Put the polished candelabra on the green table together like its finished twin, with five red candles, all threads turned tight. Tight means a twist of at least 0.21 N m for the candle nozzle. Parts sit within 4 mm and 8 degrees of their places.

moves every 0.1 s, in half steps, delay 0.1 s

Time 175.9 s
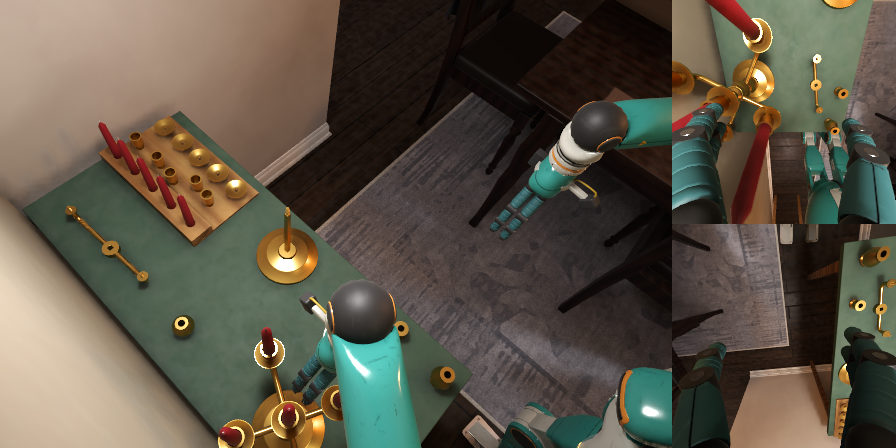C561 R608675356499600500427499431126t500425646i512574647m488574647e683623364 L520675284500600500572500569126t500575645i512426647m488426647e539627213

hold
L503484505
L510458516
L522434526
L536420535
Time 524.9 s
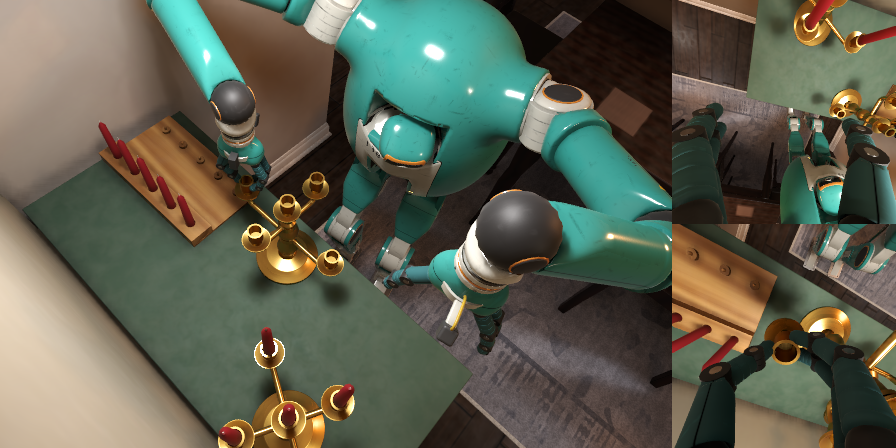C561 R473704381501600500597499477018t500482645i512514646m488519647e438619442 L551643294500600500414500552126t500575645i512426647m488426647e617617308

hold
Rt500524488i500486494m500478491
Rt500509497i500495498m500492498
Rt500499500i500501500m500501500
Rt500498500i500502500m500502500
Rt500497500i500503500m500503500
Rt500497500i500504500m500503500
Rt500492500i500511500m500506500
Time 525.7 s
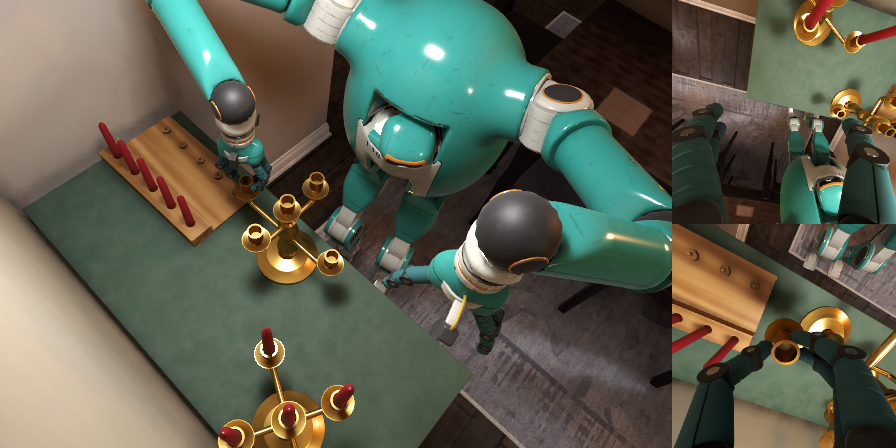C561 R473704381501600500597499476025t500478645i512517646m488523647e438619442 L551643294500600500414500552126t500575645i512426647m488426647e617617308

Rt500494500i500511500
R500500500i500507500m500503499
hold
R500496500i500500501
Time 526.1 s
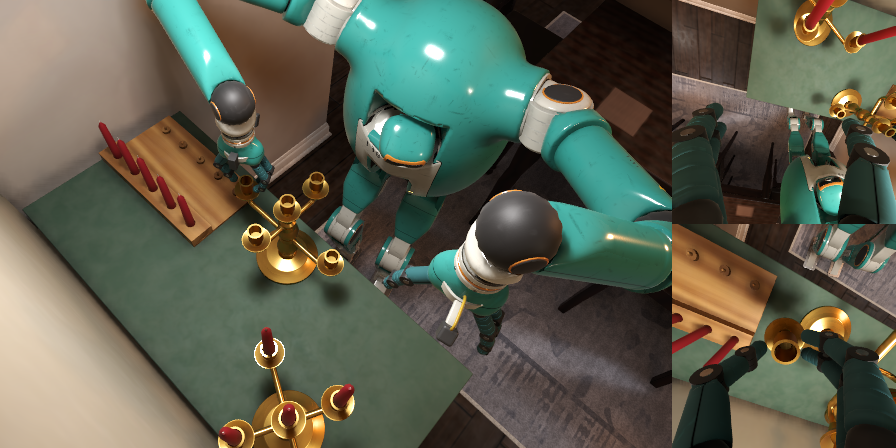C561 R473704381501600500597499476038t500472645i512527646m488527647e438619442 L551643294500600500414500552126t500575645i512426647m488426647e617617308

R500480500
R498462499
R488462495
R471470491500502500500
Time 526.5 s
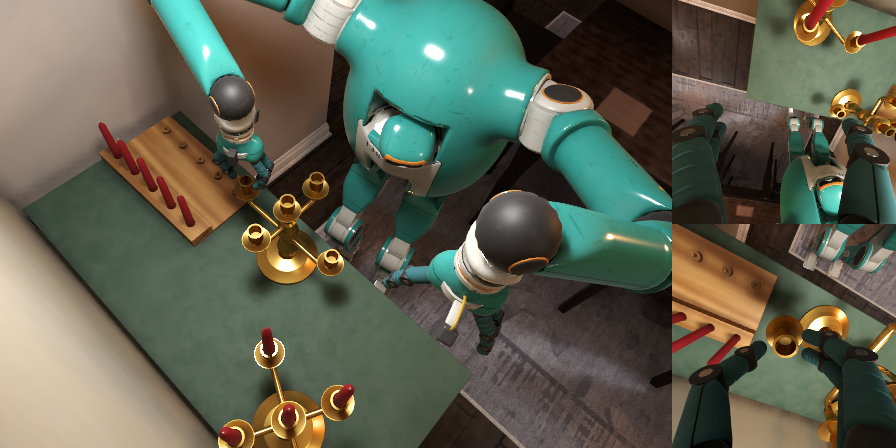C561 R473698381501600500597499476038t500472645i512527647m488527646e438617444 L551643294500600500414500552126t500575645i512426647m488426647e617617308

R445484488
R425498487500502500500
R414516491
R413530495502502501500
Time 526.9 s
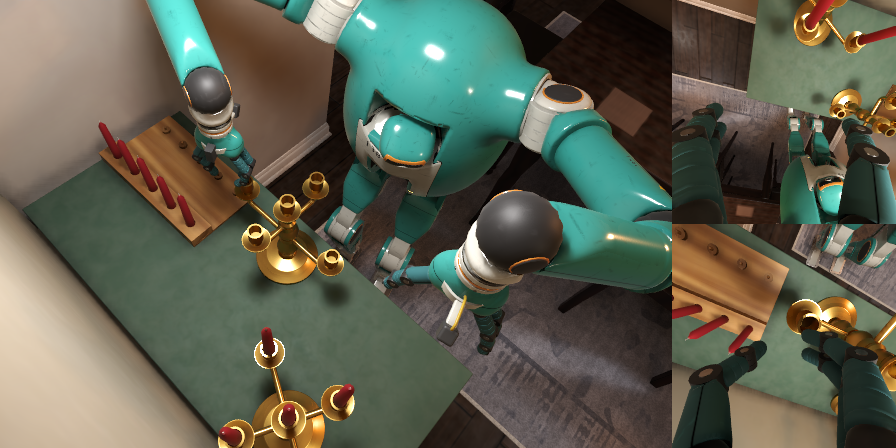C561 R460696378501600500597499475038t500472645i512527647m488527646e438619448 L551643294500600500414500552126t500575645i512426647m488426647e617617308

R417538493500502503500e496512499
R421538489
R438530487
R456524490500502500500
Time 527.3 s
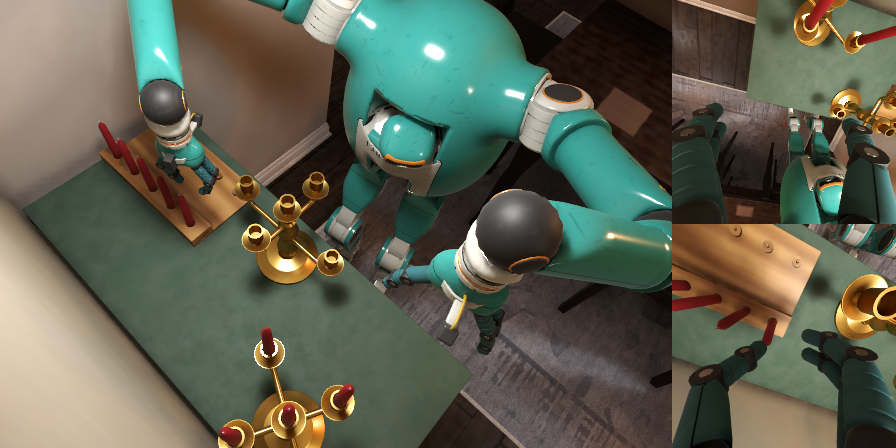C561 R442703377500600500596500474038t500472645i512527647m488527646e437622447 L551643294500600500414500552126t500575645i512426647m488426647e617617308

R477512494
hold
hold
hold
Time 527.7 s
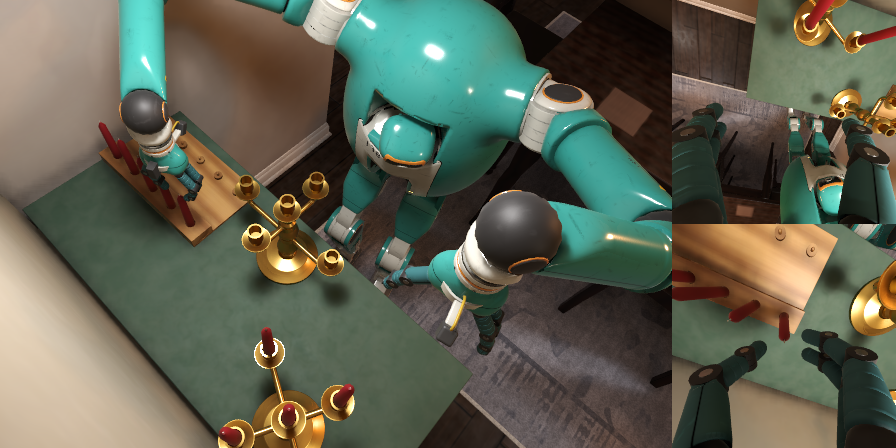C561 R438706375500600500596500473038t500472645i512527647m488527646e437623446 L551643294500600500414500552126t500575645i512426647m488426647e617617308

R497516497499500502500t500502500i500498499m500498500
R494534498500498503500t500506499i500494499m500496500
R496546499t500502501i500498500m500498501
R498548499t500507498i500494499m500495499
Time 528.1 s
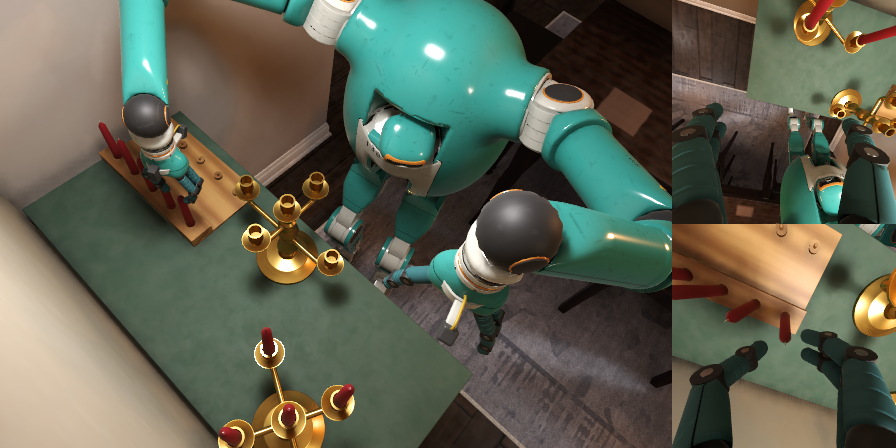C561 R437711375499600500597501474032t500475645i512524646m488525646e436625444 L551643294500600500414500552126t500575645i512426647m488426647e617617308

R500546500t500498500i500501500m500500501
R500538500m500501500
R500522500t500496501
R500508500
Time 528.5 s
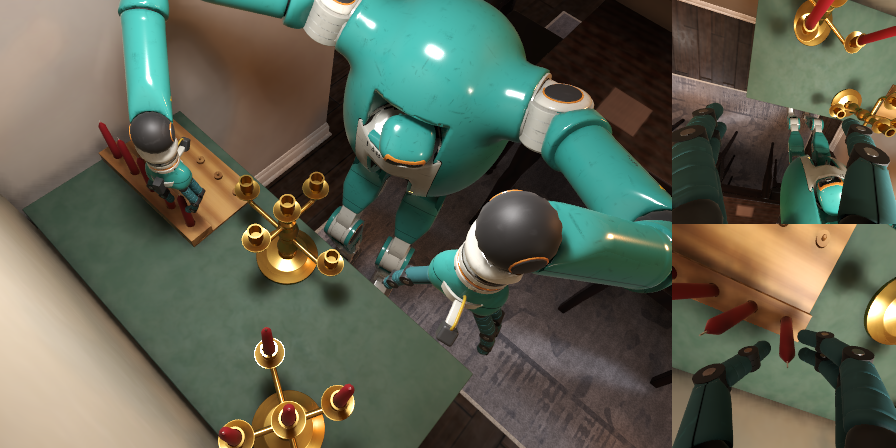C561 R437720375499600500596501474032t500475645i512524646m488524647e435628442 L551643294500600500414500552126t500575645i512426647m488426647e617617308

hold
hold
Rt500504500i500497500m500496500
Ri500496500m500495500
